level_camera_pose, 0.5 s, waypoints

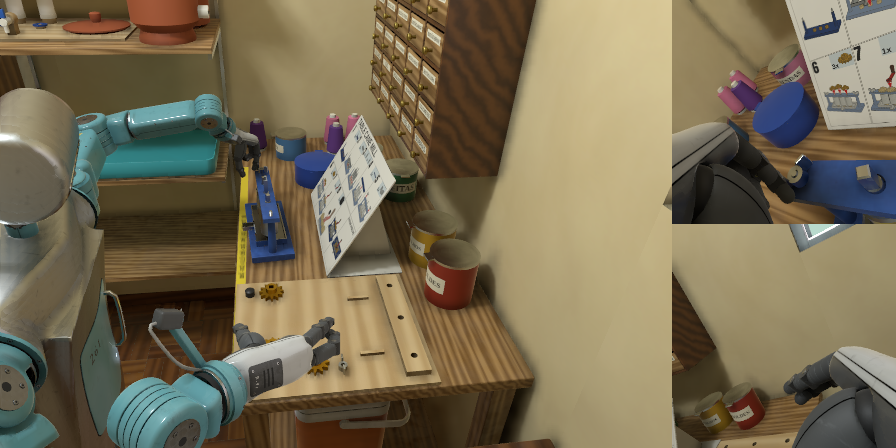R -56 468 479, -3 40 92, 100 -2 4, 96, tips 15 -12 123, 21 106 124, 4 106 125. L -229 625 1263, 3 100 1, -53 2 -85, 19, tips 15 -21 124, 16 -67 125, 6 -43 74. Base. Camera 1616, 1 54 84, 100 -3 0
R486617370497540592600498504096t500500500i500500500m500500500 L443656566503600501447502415019t500500500i500500500m500500500 B500500500

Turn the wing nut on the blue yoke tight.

L451657570502600501451502413022t500499500i498493500
